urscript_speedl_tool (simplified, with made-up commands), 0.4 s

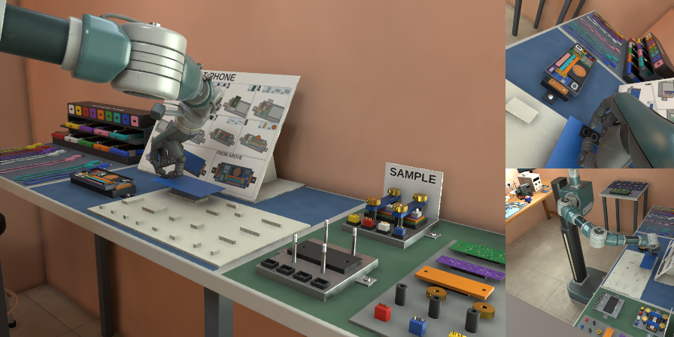R -190 298 1072, 0 100 0, -74 0 67, 6, tips 17 32 107, 18 61 107, 6 45 63, -10 43 56, -22 42 51. Base. Camera 332, 0 25 97, 100 -1 0

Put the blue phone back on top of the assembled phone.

speedl(in_tool([0.035, 0.110, -0.044, -0.01, 0.00, 0.02]), a=5)
rq_move(255)
set_thumb([0.000, 0.000, 0.000])
set_index([0.000, 0.000, 0.000])
set_middle([0.000, 0.000, 0.000])
set_ring([0.000, 0.000, 0.000])
set_little([0.000, 0.000, 0.000])
set_base([0.000, 0.000, 0.000])
